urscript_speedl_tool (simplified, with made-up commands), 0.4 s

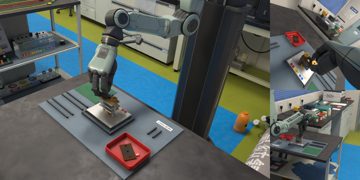R -70 525 769, 2 100 -1, -40 -1 -92, 15, tips 19 39 148, 31 70 150, 8 75 149, -14 52 67. Base. Camera 641, 4 56 83, 100 -8 0

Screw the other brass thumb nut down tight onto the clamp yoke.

speedl(in_tool([0.001, 0.000, -0.008, 0.00, 0.00, 0.77]), a=5)
rq_move(255)
set_thumb([0.000, 0.000, 0.000])
set_index([0.000, 0.000, 0.000])
set_middle([0.000, 0.000, 0.000])
set_ring([0.000, 0.000, 0.000])
set_base([0.000, 0.000, 0.000])
